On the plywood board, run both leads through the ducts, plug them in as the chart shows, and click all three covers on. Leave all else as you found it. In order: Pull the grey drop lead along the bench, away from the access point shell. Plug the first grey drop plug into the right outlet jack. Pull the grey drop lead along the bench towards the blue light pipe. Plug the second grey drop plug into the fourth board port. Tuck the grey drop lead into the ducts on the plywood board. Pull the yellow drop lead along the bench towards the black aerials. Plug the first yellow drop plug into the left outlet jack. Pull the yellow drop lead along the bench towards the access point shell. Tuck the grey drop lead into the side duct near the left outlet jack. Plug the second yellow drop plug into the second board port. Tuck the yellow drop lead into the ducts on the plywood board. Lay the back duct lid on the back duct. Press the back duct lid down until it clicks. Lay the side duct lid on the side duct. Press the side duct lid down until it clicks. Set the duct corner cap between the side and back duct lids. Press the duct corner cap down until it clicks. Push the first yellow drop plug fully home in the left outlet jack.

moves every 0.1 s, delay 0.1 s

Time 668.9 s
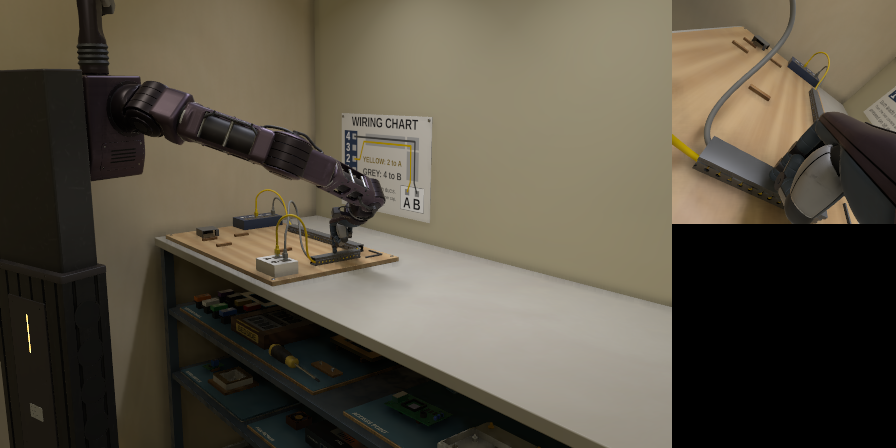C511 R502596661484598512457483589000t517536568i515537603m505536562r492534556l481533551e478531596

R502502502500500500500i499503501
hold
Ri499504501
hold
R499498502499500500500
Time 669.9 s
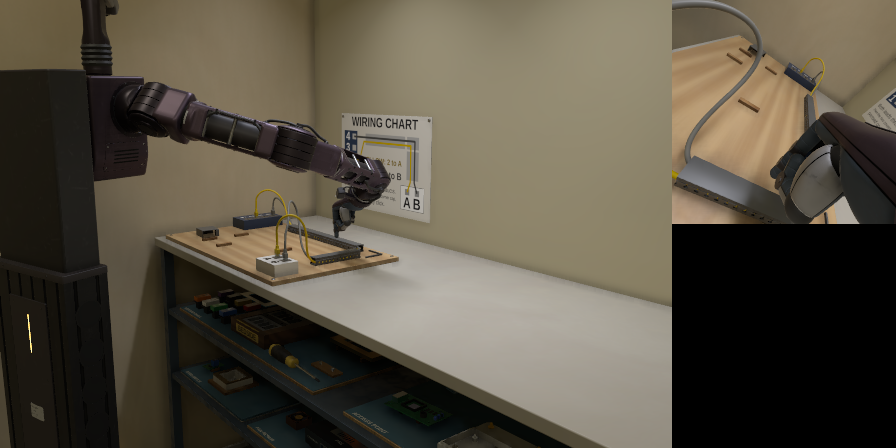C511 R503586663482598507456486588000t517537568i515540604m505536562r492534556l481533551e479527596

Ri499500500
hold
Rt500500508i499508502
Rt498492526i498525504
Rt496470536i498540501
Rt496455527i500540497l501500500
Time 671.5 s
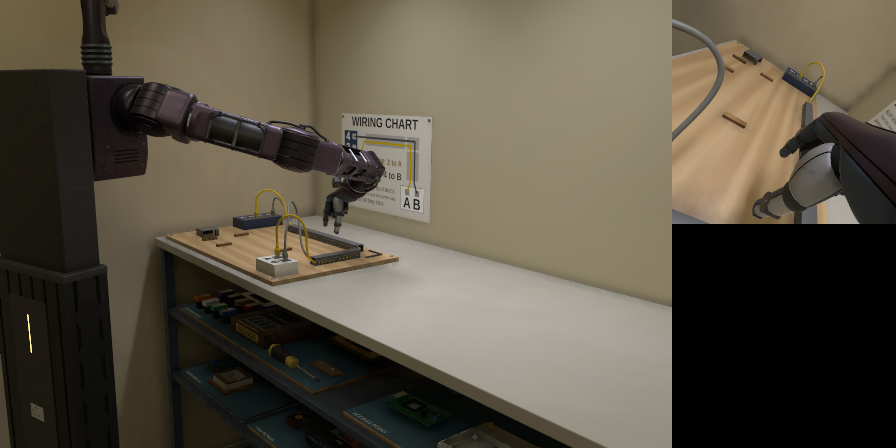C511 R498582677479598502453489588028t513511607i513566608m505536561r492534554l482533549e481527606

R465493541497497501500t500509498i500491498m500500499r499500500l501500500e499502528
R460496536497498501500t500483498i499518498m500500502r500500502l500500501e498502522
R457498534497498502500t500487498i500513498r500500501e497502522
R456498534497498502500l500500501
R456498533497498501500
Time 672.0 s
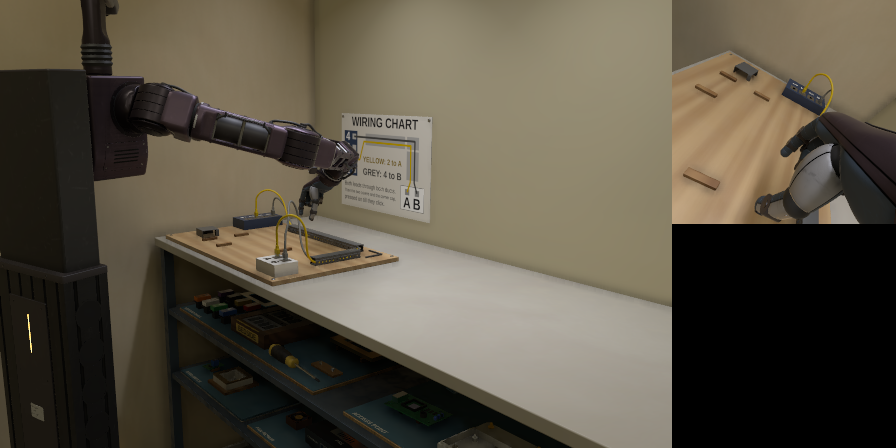C511 R482579696477597495450493587031t513510605i513569606m505536562r492534555l482533549e480528621

R456499533497498501500
R456499532497498502500t500499500
R455501531497498502500e489502532
R454504529497499501500e488501531
R454506527498499501500e486504529
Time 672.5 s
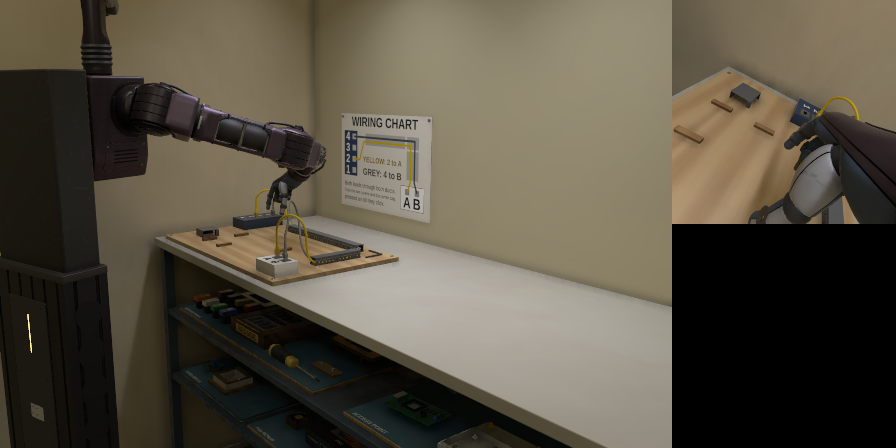C511 R457579715474596487447497585048t513498604i513581605m505536563r492534556l482533550e476530637

R453508526499499501500e484506528
R452509526499499501500
R453508525499499500500
R452509524499499500500
R452509525499499501500
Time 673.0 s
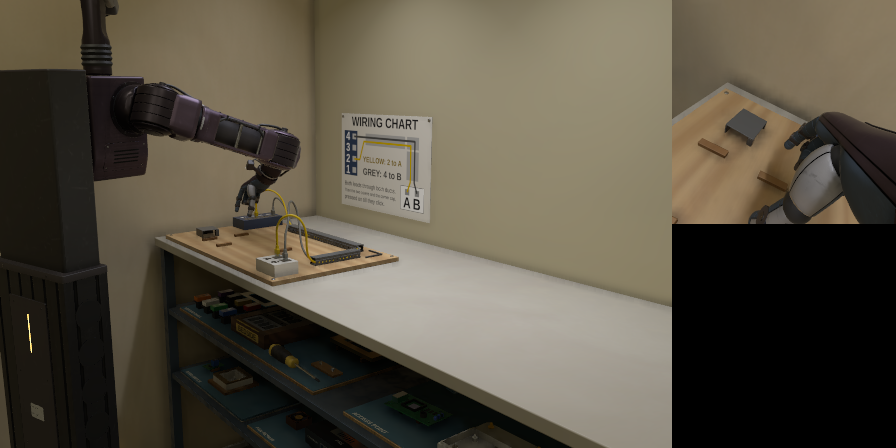C511 R433583729473595483445499584048t513498604i513581605m505536563r492534556l482533550e466532654

R452509525499499501500
R457508523499499500500e470501527
R473504514499500500500
hold
R499500499
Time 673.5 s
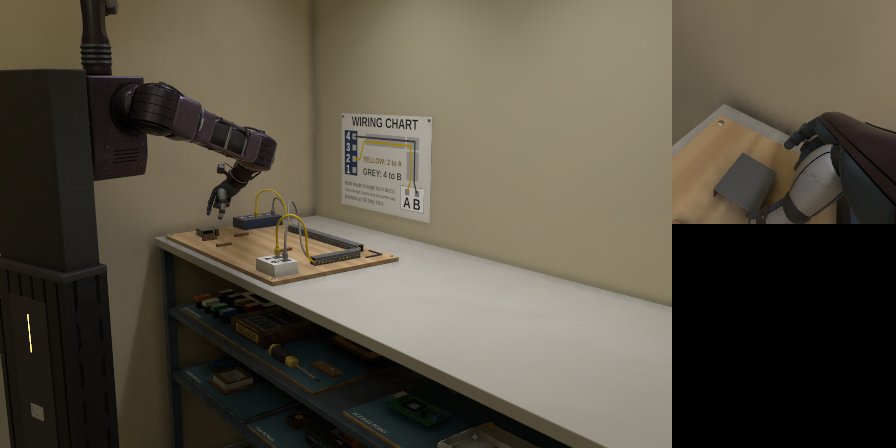C511 R411587741472594480444501583048t513498604i513581605m505536563r492534556l482533550e452534668

hold
hold
R499502499
R501514497501502500500
R502526496501504500500
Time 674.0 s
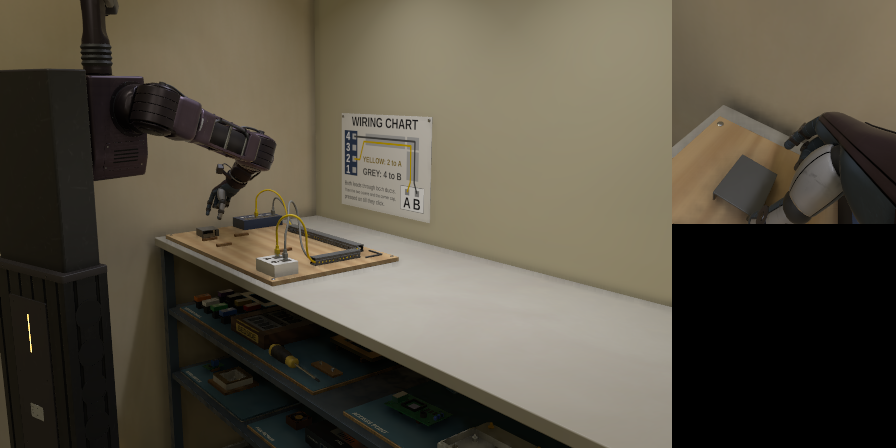C511 R411588741472594480444501583048t513498604i513581605m505536563r492534556l482533550e452535668

R501526496501503500500
R499518498
R499508499
R499502500
hold
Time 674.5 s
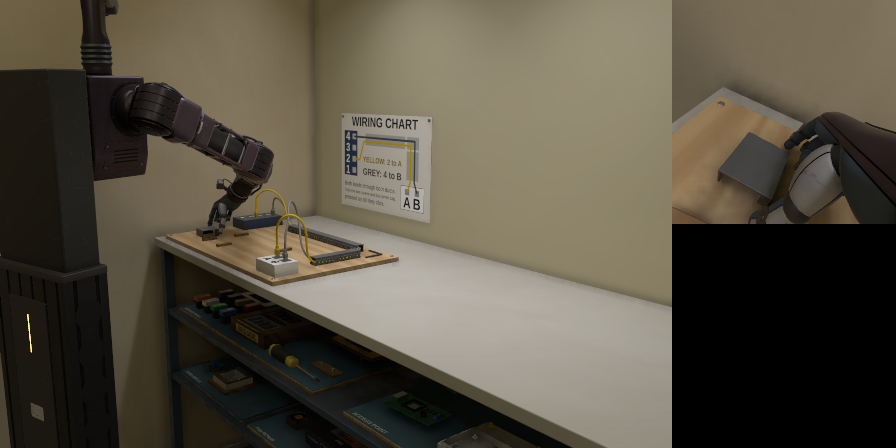C511 R412598740471594482447500585048t513498604i513581605m505536563r492534556l482533550e450541666

hold
R498499499t500506500i500493500
hold
R498499499t500506500i500493500
Rt500505500i500493500
Rt500505500i500494500
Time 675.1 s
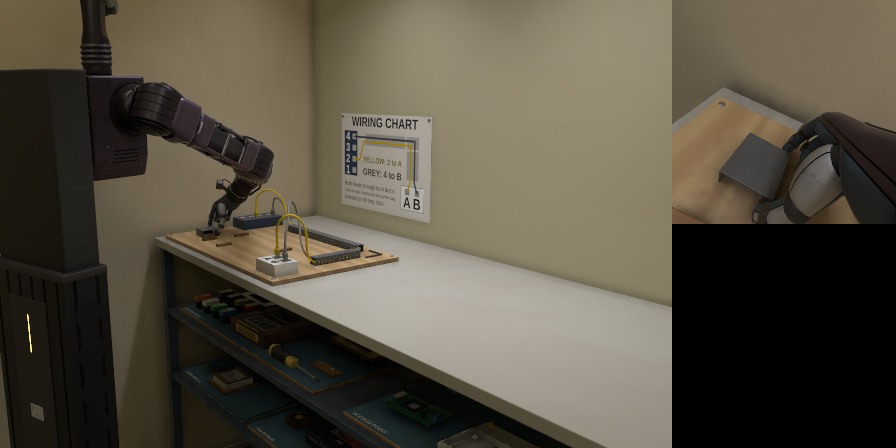C511 R411598739471594482447500585039t513504604i513573605m505536563r492534556l482533550e450541666

Rt500505500i500494500
Rt500504500i500495500
Rt500503500
Rt500509500i500490500m500500498r500500498l500500498
Rt501515499i501485498m500500497l501500498
Rr500500497
Rt501517498i502484497m500500497l501501498
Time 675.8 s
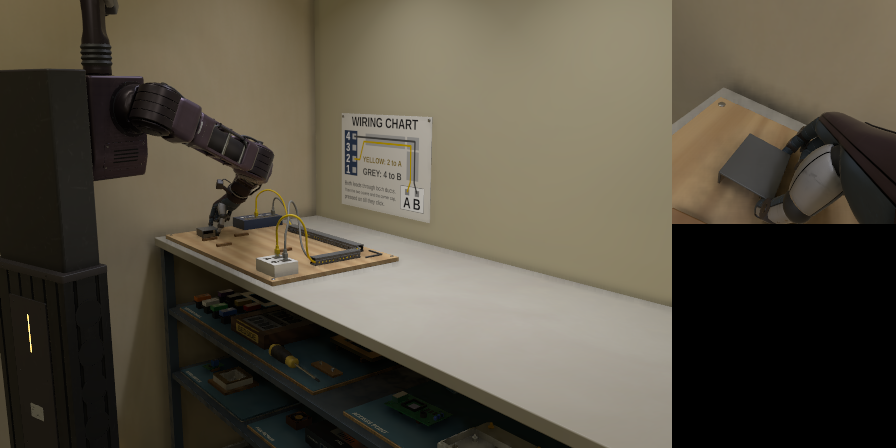C511 R411598739471594482447500585032t513507604i513567605m505536560r492534554l482533548e450541666

R500498499m500500497r500500498
R502490499500503500500r500500498l500500498
R506481499500506500500m500500497r500500498l500500498
R514479498500511500500
R522481496500516500500m500500497r500500498l500500498
R525481496500519500500e526482482
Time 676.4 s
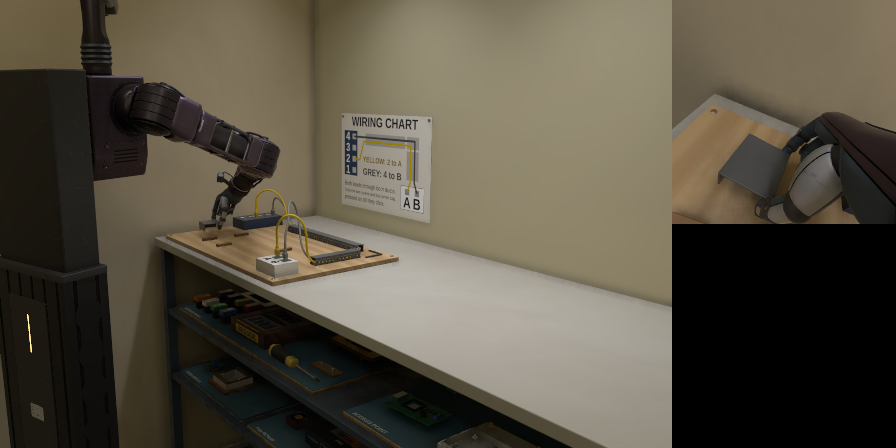C511 R415592739470594485455500589031t513508604i513567605m505536556r492534551l482533546e456537663

R525481497500520500500e523481484
R525481497500520500500m500501499r500501498l500501499e520482484
R525482497500520500500e518484483
R524482497500520500500e516484484
R524482497500520500500
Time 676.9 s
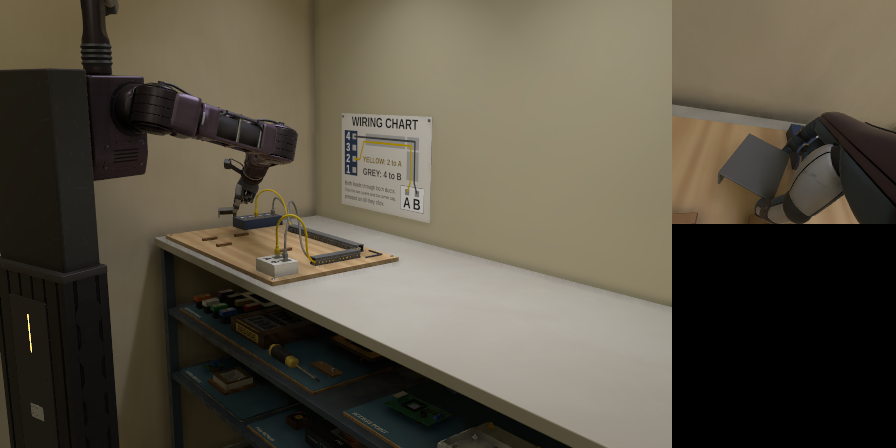C511 R429582738466594497489499599032t513508604i513567605m505537553r492534548l482534544e468528654

R524482497500520500500
R524482497500520500500m500501499r499501499l500501499
R524482497500519500500
R525481497500520500500
R524481497500520500500
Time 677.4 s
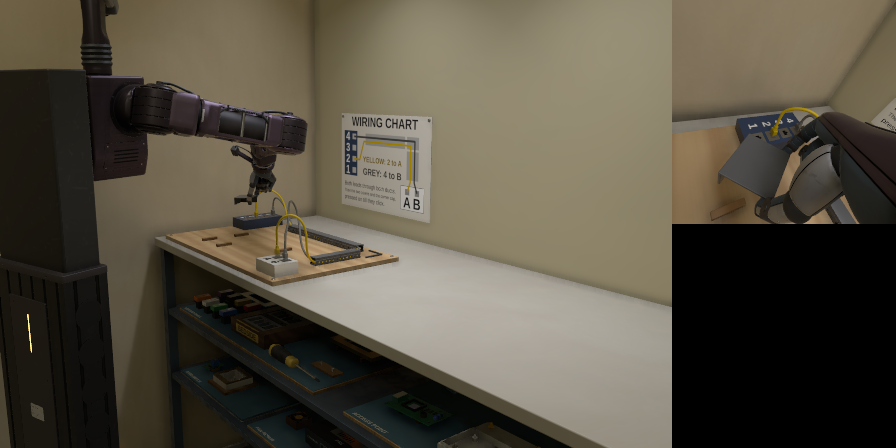C511 R442573737467594509525499597032t513508604i513567605m505538553r491535547l482535543e474523647

R522483497500518500500
R513489498500512500500
R504496499
hold
hold
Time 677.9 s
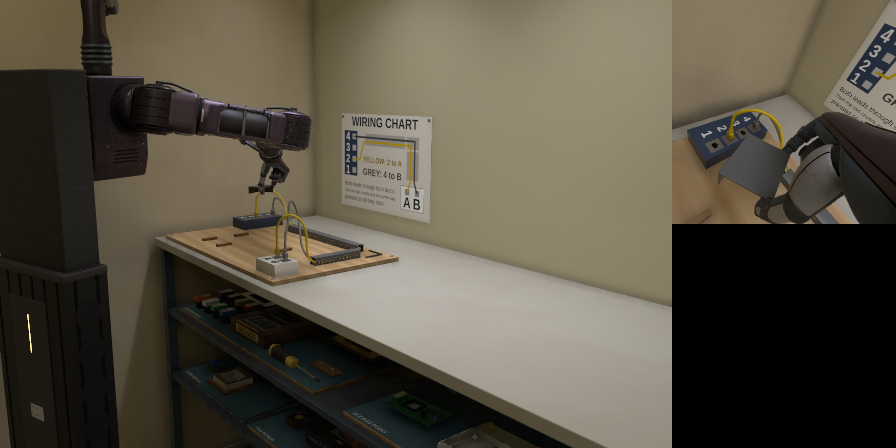C511 R452566736470594517548499588032t513508604i513567605m505538552r491535547l482535543e476520643

hold
hold
R497500500
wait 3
B500501496
B501505486
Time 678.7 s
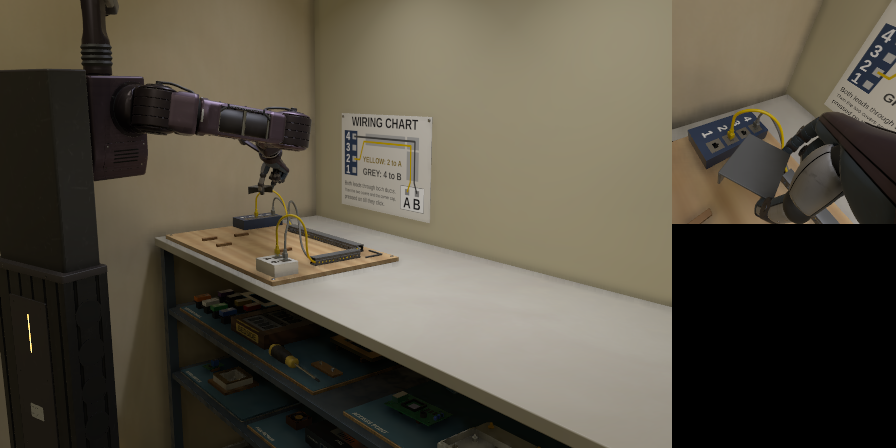C511 R452567736470594517548499588032t513508604i513567605m505538552r491535547l482535543e476521644

B501511470
B502516455
B502520443
B503523435
B504524430
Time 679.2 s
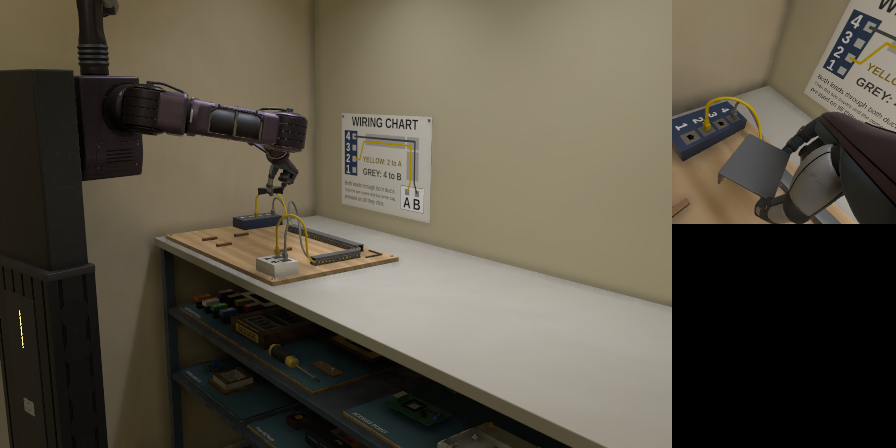C511 R461566728473594521559499581032t513508604i513567605m505538552r491535547l482535543e473521634

B504524430
B503523435
B503520442
B502516452
B501512465
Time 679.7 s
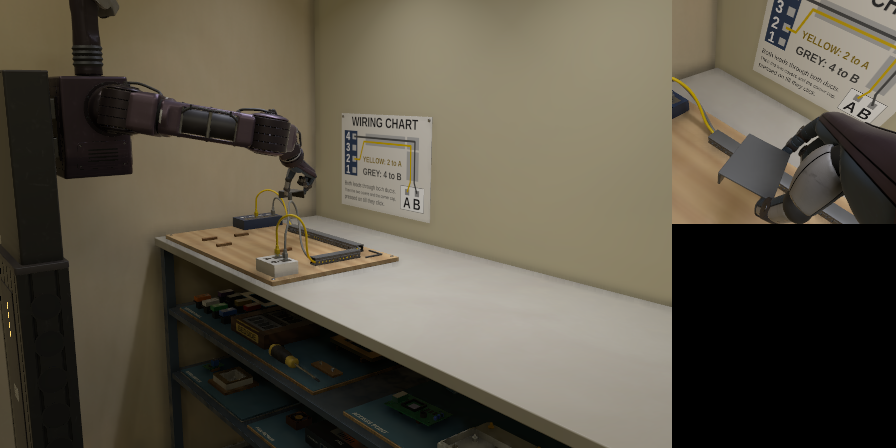C511 R476566710479594527577499564032t513508604i513567605m505538552r491535547l482535543e464521615

B501507482
hold
hold
hold
hold
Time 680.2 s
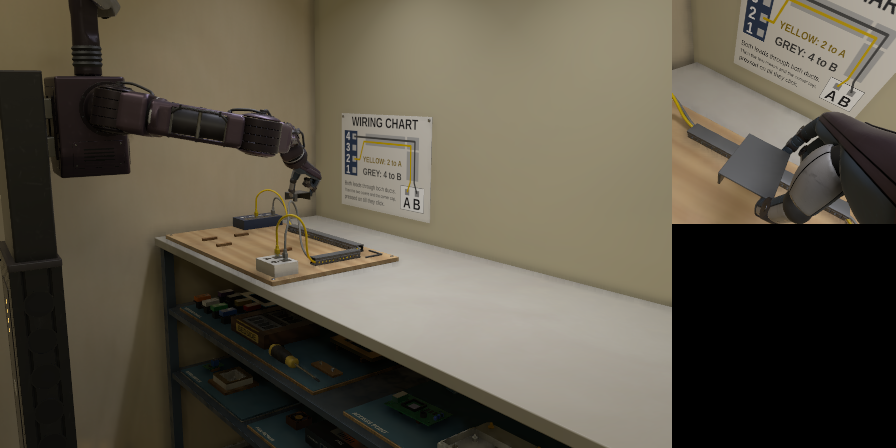C511 R479567704481594528581499558032t513508604i513567605m505538552r491535547l482535543e461521610

hold
hold
hold
hold
R499500500
R499502500500502500500
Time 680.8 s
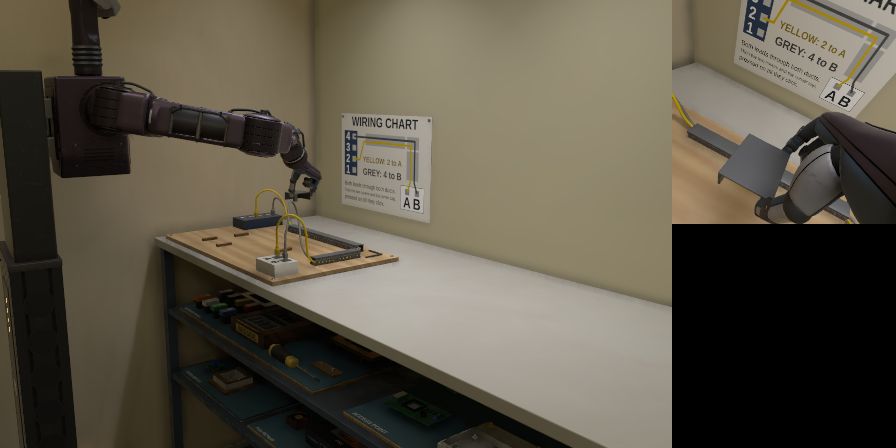C511 R479567704481594528581499558032t513508604i513567605m505538552r491535547l482535543e461521611

R500506498500506500500e500500500
R502511497500510500500t502516499i501484498r500501500e500500501
R505515495500514500500e500499501
R507518492500518500500e501496505
R509520490499523500500e501494507
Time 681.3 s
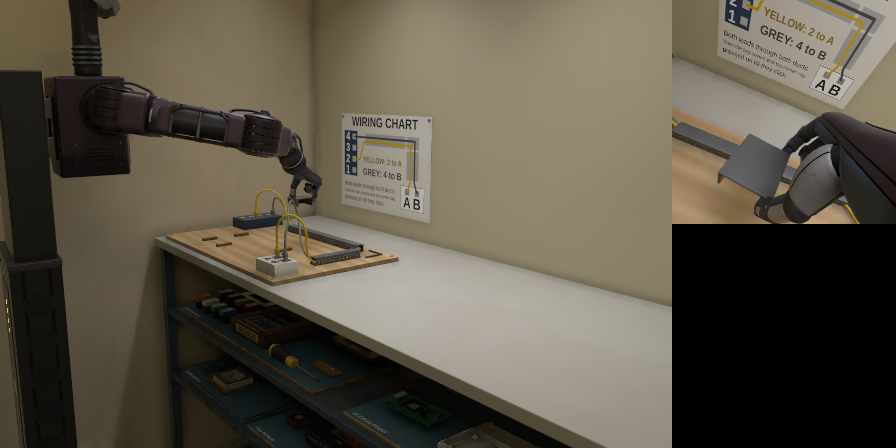C511 R480570703483594530587499550032t513508604i513567605m505538552r491536547l482535543e461521611

R512521487499527500500e501492511
R517519483500531500500e501488514
R523518477500536500500e501484518
R530514471500542500500e500481524
R539507463499549500500e498477527
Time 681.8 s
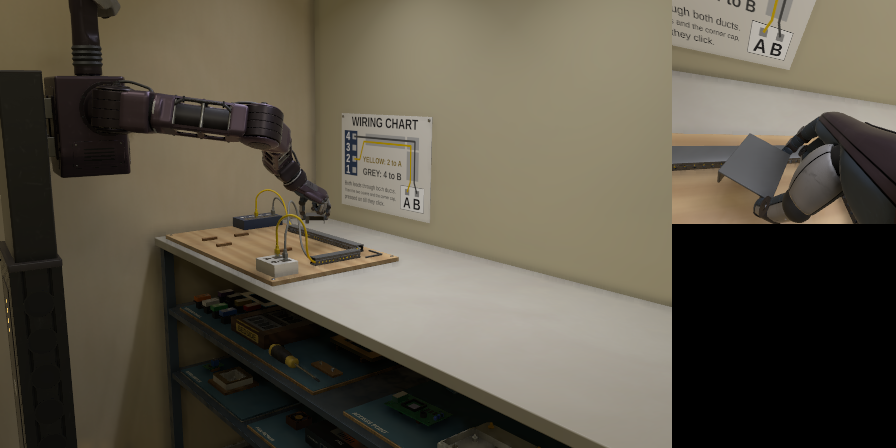C511 R490582695500594534600501497032t514508605i513567605m505538552r491536547l482535543e462515617

R543497460499550499500
R538489464500542499500e497482520
R530487470500533500500t500517498
R522484479500523500500
R511490487500514500500
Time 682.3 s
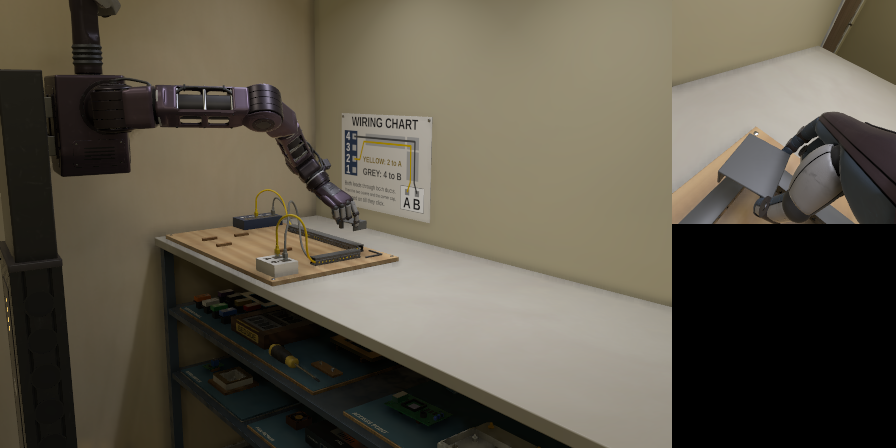C511 R509581677524594525573500432032t514508605i513567605m505538552r491536547l482535543e460507628

R505495494500506500500
R500498499
Re498492508
hold
hold
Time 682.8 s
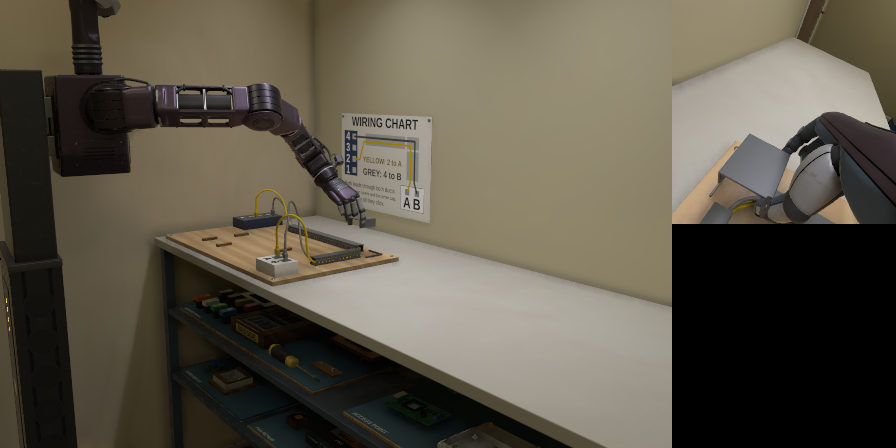C511 R514578672527594521560501420032t513508605i513567605m505538552r491536547l482535543e460505629

R499508500
R501520500
R501529501500500499500
R501531502
R500522502e497522503
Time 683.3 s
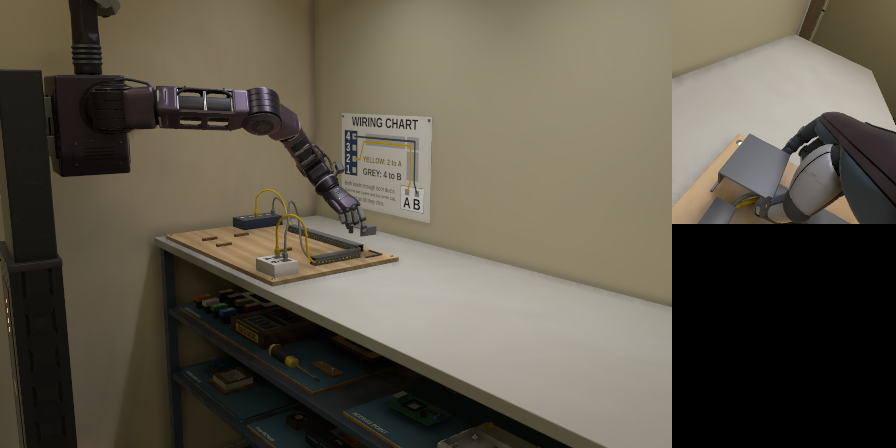C511 R515586672527594521560500420032t513508605i513567605m505538552r491536547l482535543e459510632

R499510501e499514499
hold
hold
hold
hold
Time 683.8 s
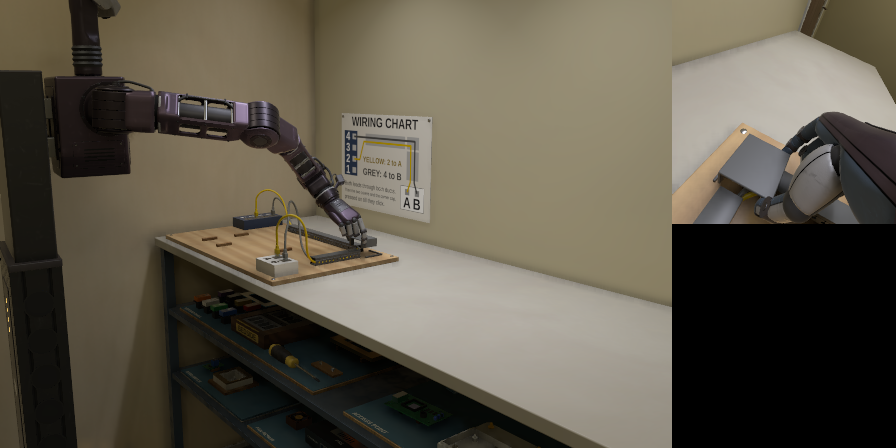C511 R515592673528594521560500420032t513508605i513567605m505538552r491536547l482535543e459516633

R499499500
R500498500
hold
R499499500
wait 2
R499501500
R498503501
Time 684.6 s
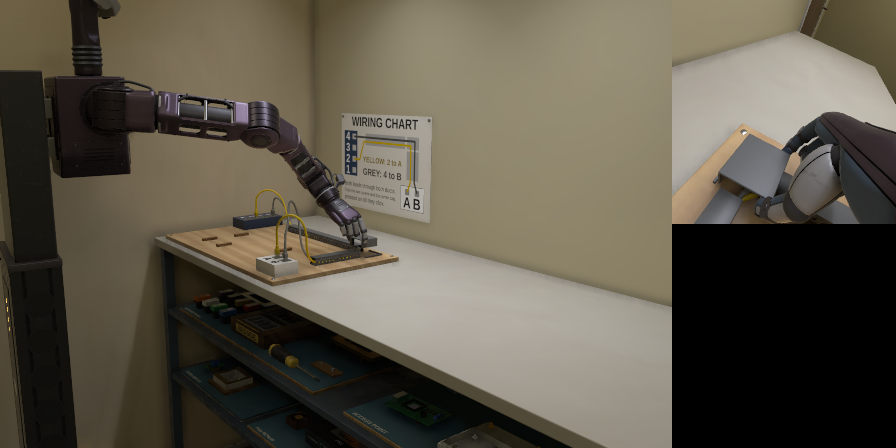C511 R515592673528594521560500420032t513508605i513567605m505538552r491536547l482535543e459516633

R498504501
R499505501
R499505500500500499500
R498505500
R498505500
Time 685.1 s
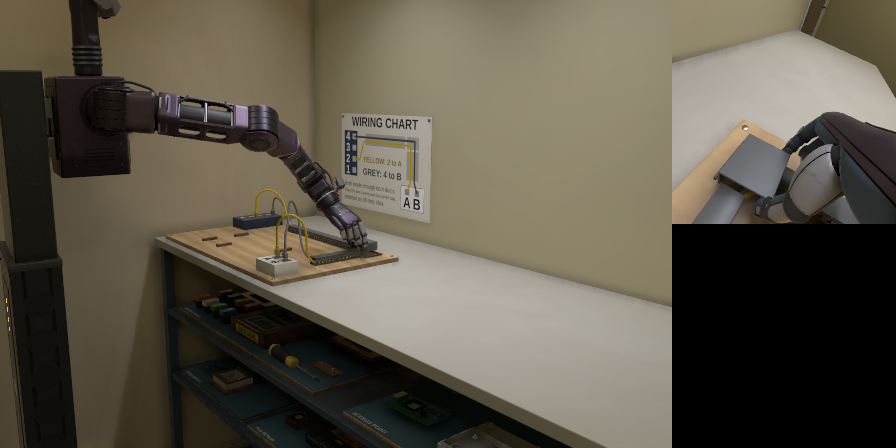C511 R516594673528594521560500420032t513508605i513567605m505538552r491536547l482535543e458518633

R499505501
R499503501
hold
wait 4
R500500500t499516498
R501501500
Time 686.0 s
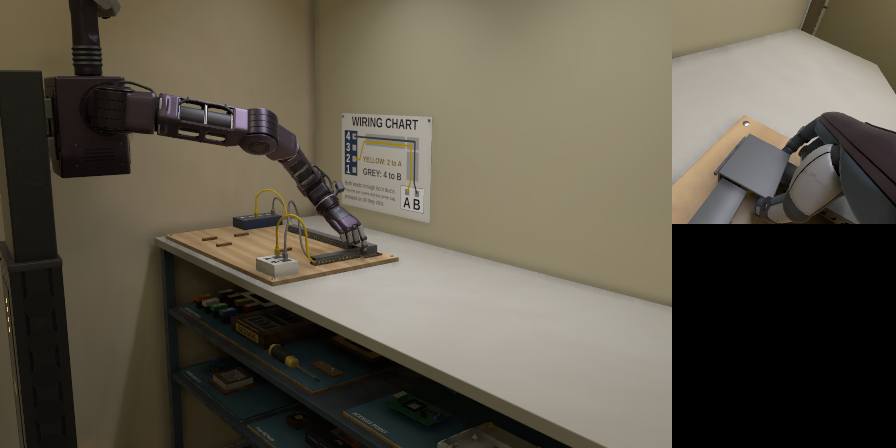C511 R515596673528594521560500420032t513508605i513567605m505538552r491536547l482535543e458520634

R501500500e499504497
R501499500e500506497
R502499499t502516498
R502499499
R502499500
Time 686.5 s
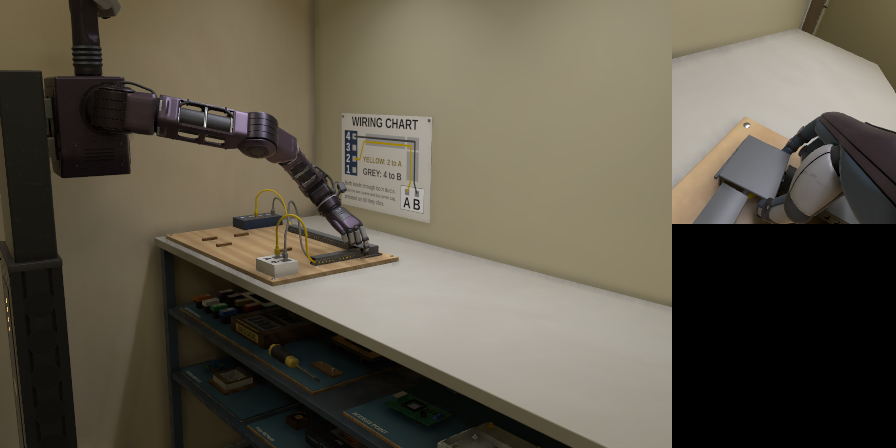C511 R517597672528594521560500420032t511508604i513567605m505538552r491536547l482535543e458522633

R501499500
hold
R500499500
hold
hold
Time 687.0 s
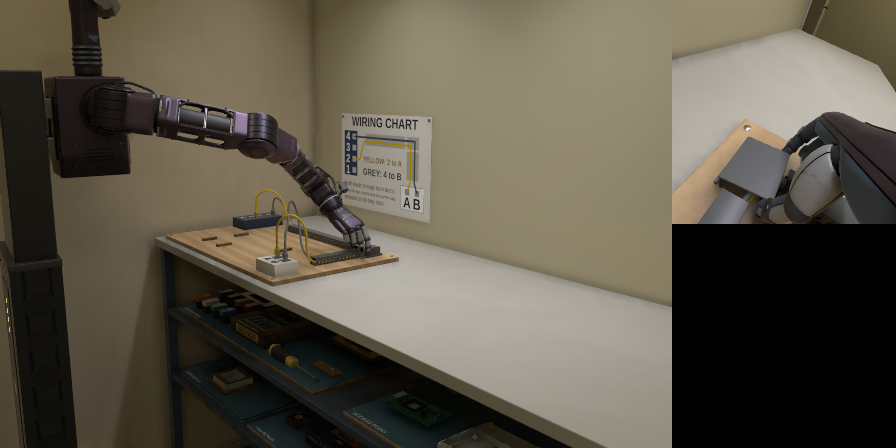C511 R518597672528594521560500420032t512508604i513567606m505538552r491536547l482535543e457523634

hold
R498500500
R497501500
Rt503517498
R498501500
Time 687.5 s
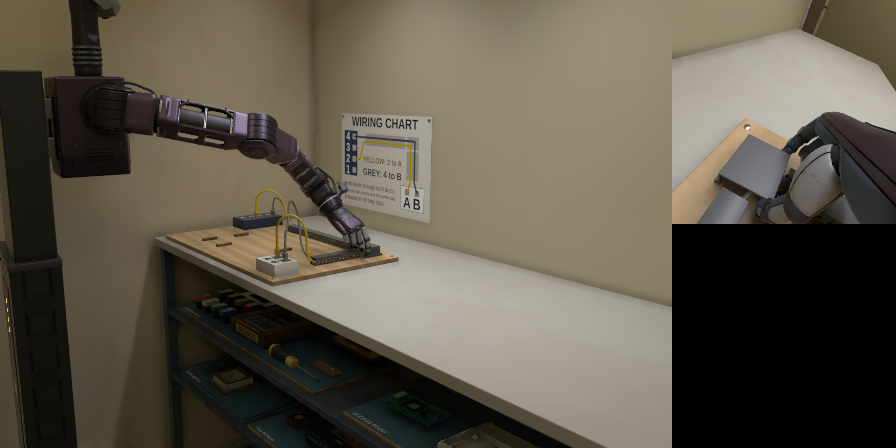C511 R518597672529594521560500420032t512508604i513567606m505538552r491536547l482535543e457523634

R498502500
R499502500
R499502500
R499499500t500516498i501484497
hold
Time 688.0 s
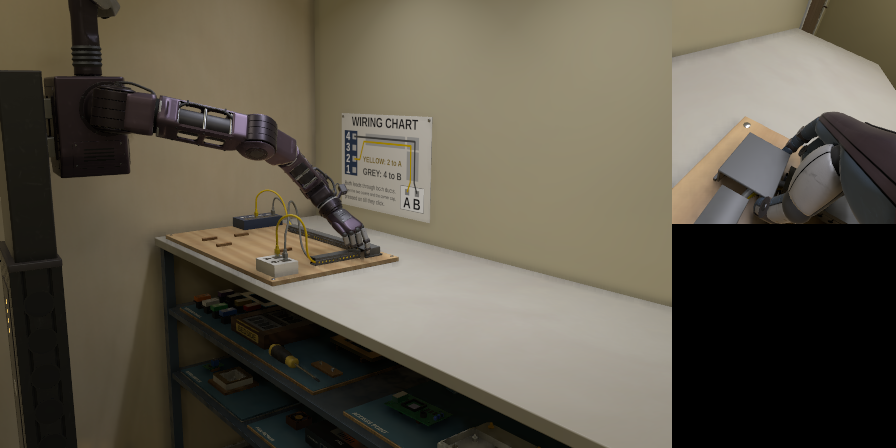C511 R517598672529593521560500420032t514508604i513567606m505538552r491536547l482535543e457523634

hold
hold
hold
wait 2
R499499501t499517499
R500500501
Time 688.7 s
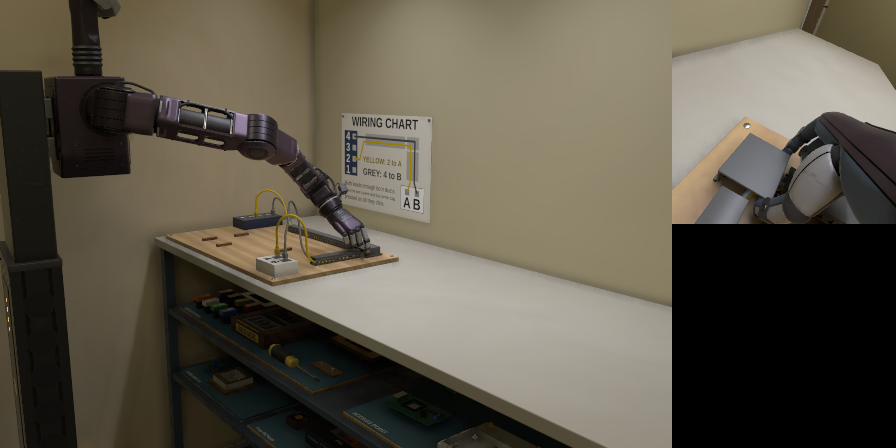C511 R517598672528594521560500420033t514507604i512566605m505538552r491536547l482535543e457523633

R500500501
R500500501
R500500501
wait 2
Rt500510499i501491499
Rt500502500i500498500
Rt500498500i500502500
Rt500496500i500504500
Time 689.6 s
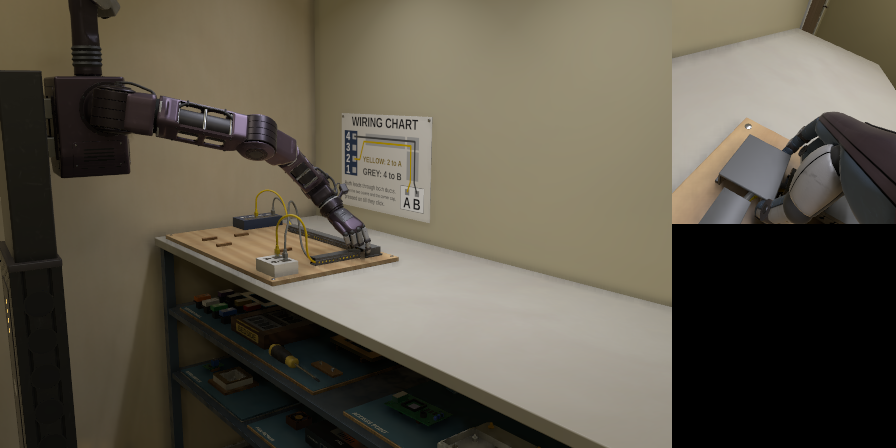C511 R518598672528594521560500420034t512506604i512567605m505538552r491536547l482535543e457524634

Rt500494500i500508500m500499502r500499501l500499501
Ri500508500m500499505r500500503
Rt501500500i501505500m500498506r500499504l500498504
Rm500499506
Rm500500505r500498504l501499505
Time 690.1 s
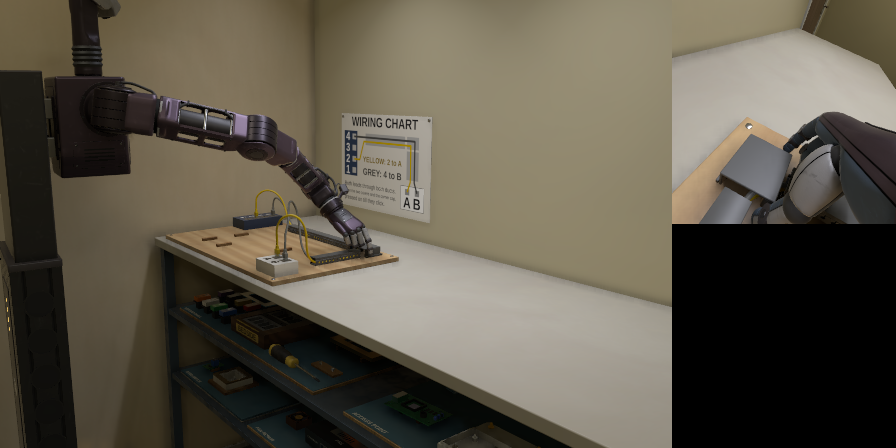C511 R518598672528594521560500420042t512501604i513576605m505537558r491535550l481533545e457524634

Rr500499504
Rm500500502r500499503l501500503
hold
Rm500500501r500500501
R499493500
R499477500
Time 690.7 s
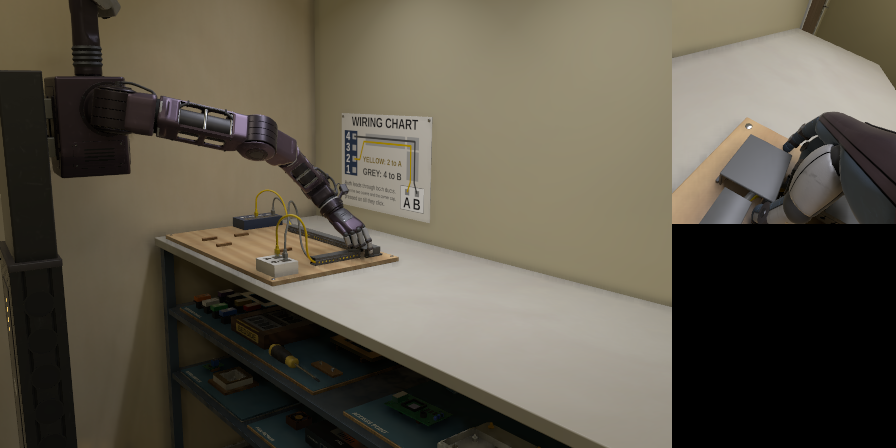C511 R518598672528594521560500420041t513503604i513576605m505536562r491534555l482533550e457524634

R498470500
R498480501
hold
R499499501
hold
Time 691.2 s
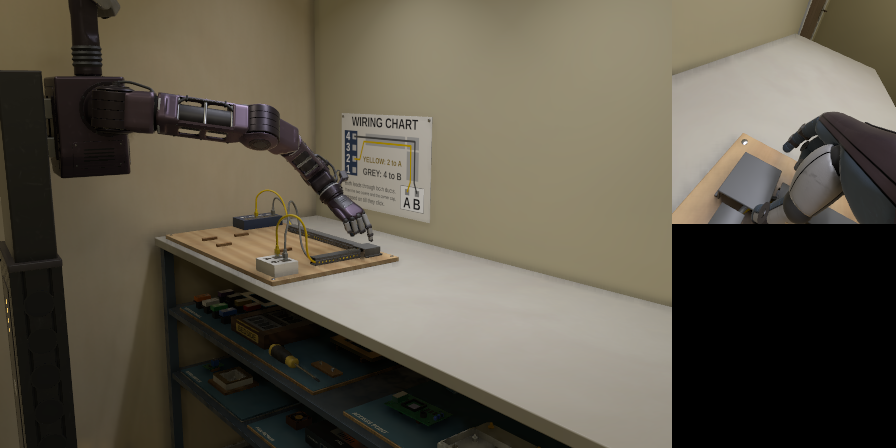C511 R518589672529593521560500420041t513503604i513576605m505537562r491534555l482533550e459518631

Rt502501500i500501500
Rt521513501i501512498m500500510r500500502
Rt542534492i503525492m498517534r499502521l500500510
Rt545554477i507534485m498559540r496531544l495512530
Rt523564463i508530482m499586516r493575533l488544535
